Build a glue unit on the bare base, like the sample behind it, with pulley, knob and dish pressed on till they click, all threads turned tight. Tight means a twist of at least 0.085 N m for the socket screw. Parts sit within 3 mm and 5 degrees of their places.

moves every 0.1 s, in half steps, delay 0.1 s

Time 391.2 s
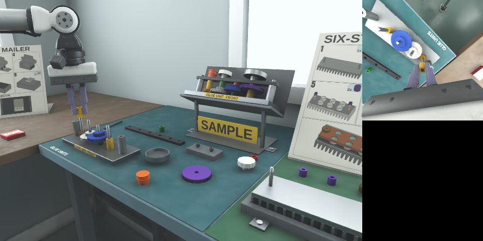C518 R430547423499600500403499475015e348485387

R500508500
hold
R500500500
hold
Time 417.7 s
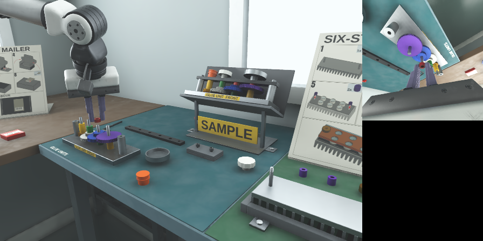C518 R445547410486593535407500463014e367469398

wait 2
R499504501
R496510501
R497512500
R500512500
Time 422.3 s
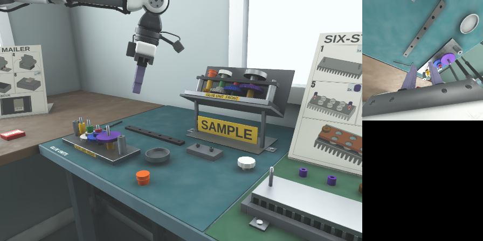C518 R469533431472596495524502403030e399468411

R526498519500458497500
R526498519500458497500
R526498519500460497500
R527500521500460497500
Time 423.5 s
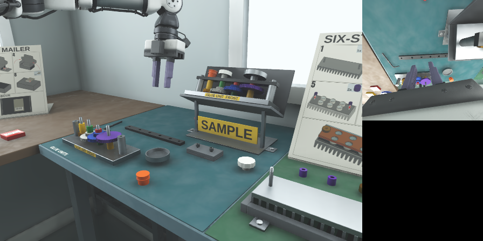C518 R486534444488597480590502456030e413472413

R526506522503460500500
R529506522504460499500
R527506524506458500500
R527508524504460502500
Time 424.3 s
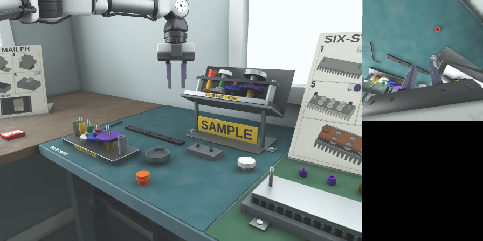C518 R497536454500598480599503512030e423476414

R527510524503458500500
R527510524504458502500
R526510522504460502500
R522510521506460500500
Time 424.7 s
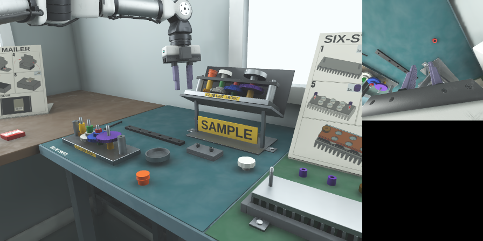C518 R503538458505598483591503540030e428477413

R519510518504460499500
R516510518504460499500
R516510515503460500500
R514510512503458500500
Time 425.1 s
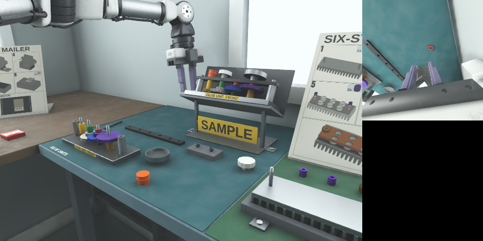C518 R506540462509599488576501565030e430478413

R514514512503462500500
R519538521503474500500
R527564527503488500500
R523570519501496501500
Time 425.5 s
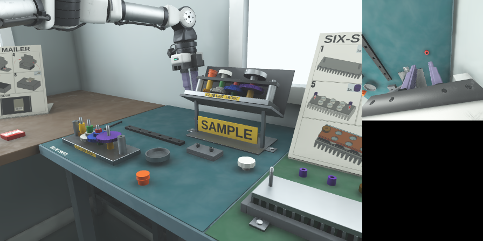C518 R510548466511599491562500578030e435483413

R511554509
R503528503
R500512500
hold
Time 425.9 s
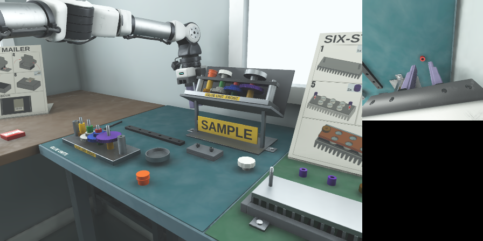C518 R512555467511599491562500579030e439487412

hold
hold
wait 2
R503510500
R503522500500500497500
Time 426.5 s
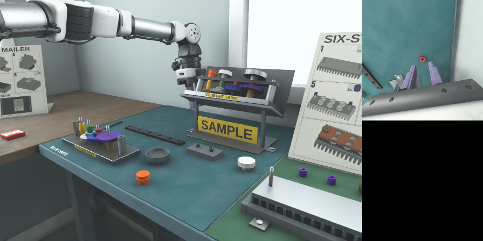C518 R512556467511599492562500579030e439488412

R504538499
R501546499
R501542499
R500526500
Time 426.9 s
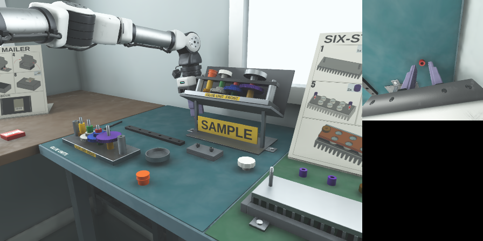C518 R513564467512599491562499579030e439492413

R500512500
hold
hold
hold
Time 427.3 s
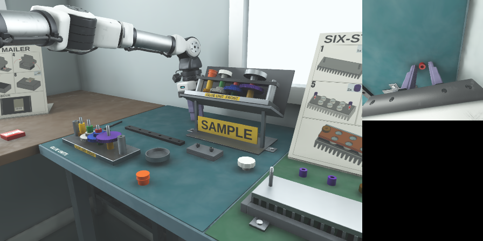C518 R513565467512599492562499579030e439493413

R500500500500500500470
hold
hold
hold
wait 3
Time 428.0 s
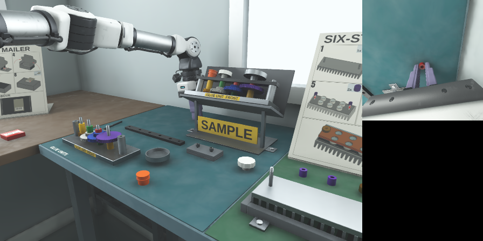C518 R513565467512599492562499579015e439493413

hold
R499490499
R497474497
R484462482
R459464456
R436468431
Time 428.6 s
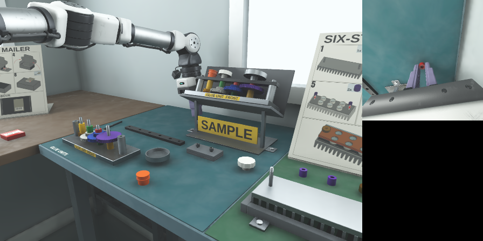C518 R511560464512599492562499579015e431487414

R424472418
R423474413
R423476413
R421474412
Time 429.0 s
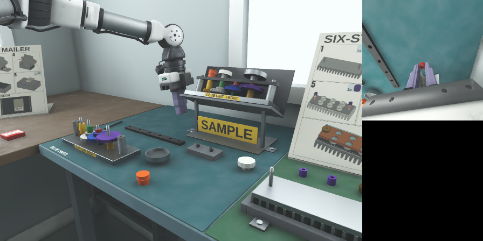C518 R496555448512599492562499579015e407474413

R421474412
R421476412e402468471
R423476413e402482468
R423476413e399502468
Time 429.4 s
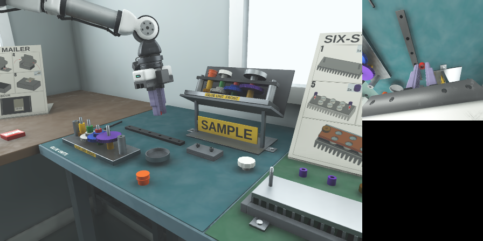C518 R479551430512599492562499579015e388467407

R423474413e404498461
R423476413e405502457
R423478416e407508452
R432482427e420508454
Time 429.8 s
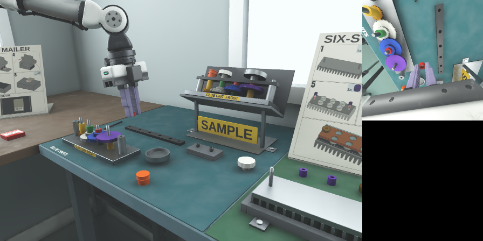C518 R464546413511599492562500579015e368467399

R450494446
R470504468
R489506485500500500500
R497504497
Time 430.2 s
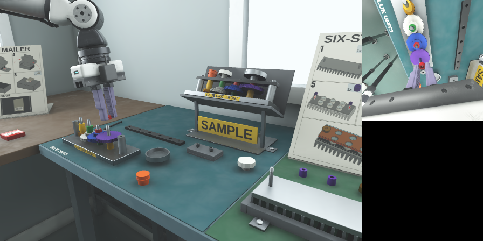C518 R455545403511599491562500579015e361467393

hold
hold
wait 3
R501506499
R503512497
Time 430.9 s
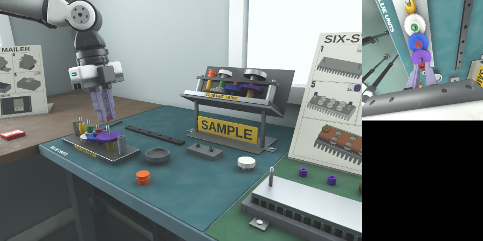C518 R454546403511599491562500579015e361467393

R502514496
R500512497
R500512500
R501512501
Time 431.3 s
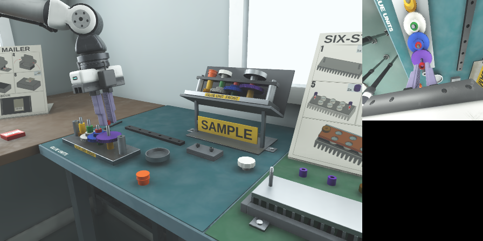C518 R455548402511599491562500579015e361468394

hold
hold
hold
R500512500
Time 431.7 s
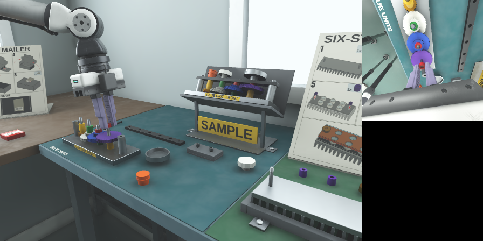C518 R455549402511599491562500579015e361469395

R500524500
R500528500
R500522500500500500510
R500512500500500500508
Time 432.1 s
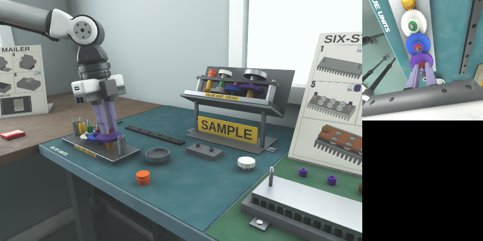C518 R455554402511599491562500579015e362471396

hold
hold
R500496500
R500484500
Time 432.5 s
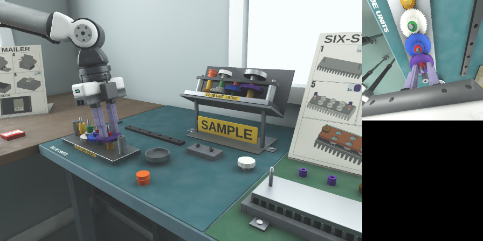C518 R455554402511599491562500579023e362471396

R500468503
R505444509
R516432520501500501511
R535460544504502504500
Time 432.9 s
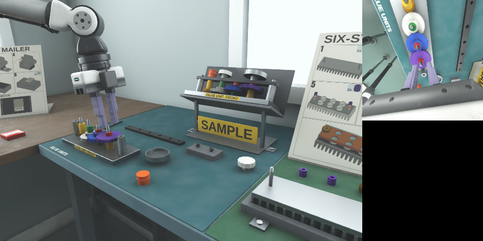C518 R456545404511599492562500579023e363466394

R552502569505504509500
R563532580507504510500e587520559
R565540582507504510500
R561542577509504510500
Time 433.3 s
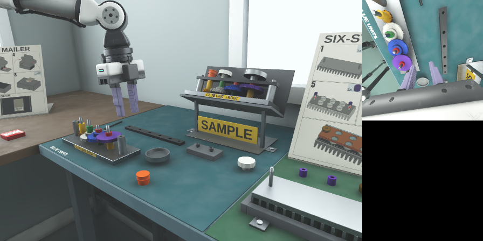C518 R468547419505600495564501577034e379468405

R555542574509504510500
R542536554
R526530534
R511518515
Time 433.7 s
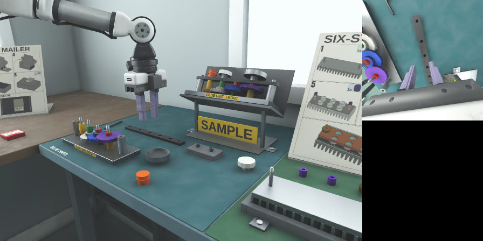C518 R477554430500600499565501576034e392473410

R503510506
hold
hold
hold
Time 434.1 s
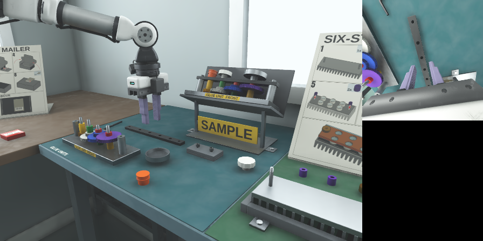C518 R477556431500600499565500576034e392473411

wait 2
R500510500
R500524500501502501500
R500540500
R501548499
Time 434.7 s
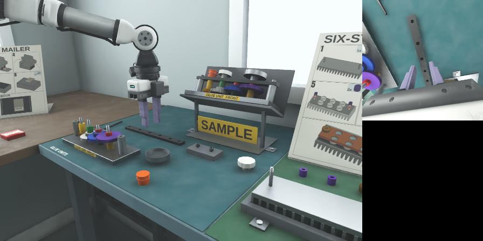C518 R477560431500600500566500575034e393475411

R499542499
R500528500
R500512500
hold
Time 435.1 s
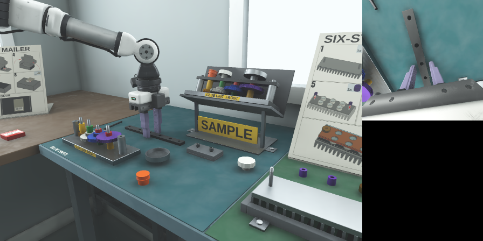C518 R477566431500600500566500575034e394479412

hold
R500500500501500499466
hold
hold
hold
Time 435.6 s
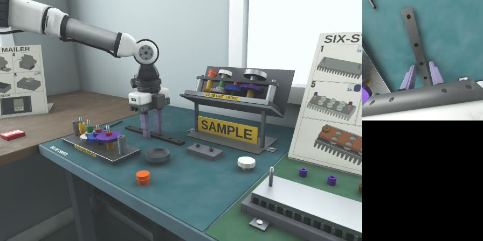C518 R477566431500600501566499575032e393478412

hold
hold
R500498500
R500482500
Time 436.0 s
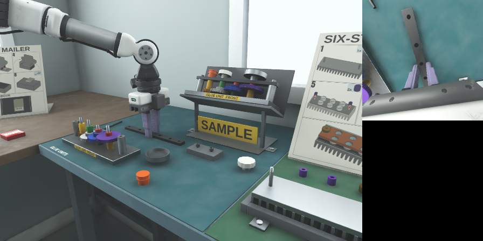C518 R477566431500600501566499575019e393478412

R499460501
R497430500
R496412498
R493422495499510501500
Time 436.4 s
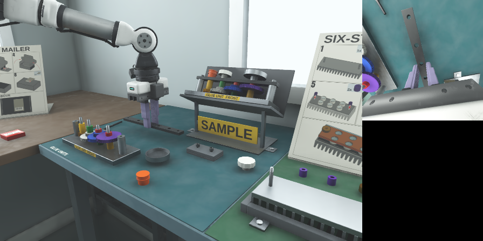C518 R477554431500600501566499575019e391472410

R489448494497520500500
R489472494499530499500
R490486495500536500500
R489492494500538500500
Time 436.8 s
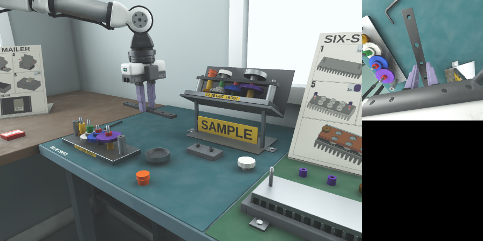C518 R475546429500600500579500561019e388469408

R489496494500540500500
R488496492500540500500e485512498
R486498491500540500500
R485498492500540500500
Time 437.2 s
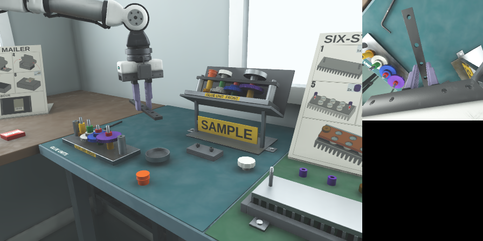C518 R472546428500600500593500537019e385470408

R485498492500540500500
R486498491500540500500
R486498491500540500500
R486498491500540500500
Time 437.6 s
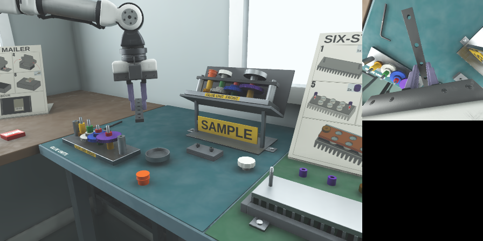C518 R469546426500600500600500509019e382471407

R485498492500540500500
R485498492500540500500
R485498492500540500500
R483498491500540500500
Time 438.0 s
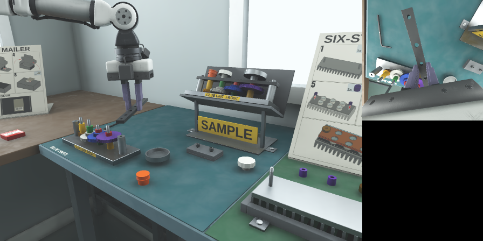C518 R466545425500600500598500480019e378472406

R483498491500540500500
R486498491500540500500
R486498491500540500500
R485498492500540500500
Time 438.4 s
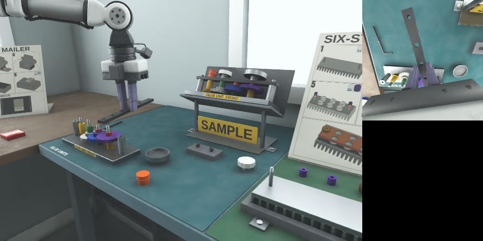C518 R463545423500600500589500454019e375473404

R485498492500540500500
R486498491500540500500
R486498491500538500500
R485498492500538500500
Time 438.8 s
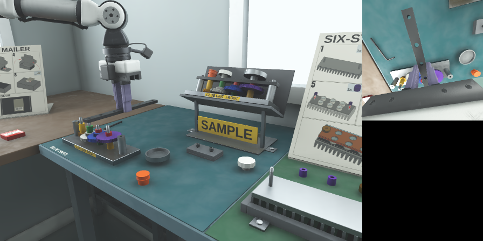C518 R460545421500600500572500431019e372474403

R485498492500540500500
R485498492500540500500
R486498491500540500500
R485498489500540500500e483514494
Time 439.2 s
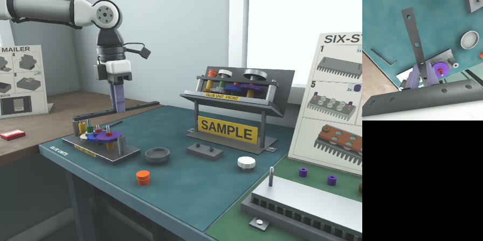C518 R457544419500600500550500413019e368475401

R483498491500540500500
R485498492500540500500
R485500492499540501500
R486500491500540500500
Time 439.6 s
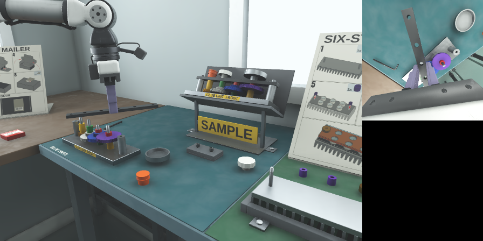C518 R454544418500600500523500403019e365478400

R486498491500540500500
R485498492500540500500
R485498492500540500500
R485498492500540500500
